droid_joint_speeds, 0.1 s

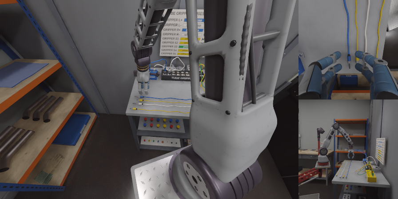R joints -7 22 119 -3 39 -147, 749 51 75, 3 -3 -100, -92 40 -4, 34, tips 18 -25 147, 18 25 147, -18 25 147, -18 -25 147. Torso joints 410. Camera 287 166 500, 64 -20 -74, -30 -95 0

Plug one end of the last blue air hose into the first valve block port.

[0.00, 0.08, -0.08, 0.01, 0.10, -0.13, 0.73, 0.000, 0.000, 0.000, 0.000, 0.000, 0.000, 0.000, 0.000, 0.000, 0.000, 0.000, 0.000, 0.000]
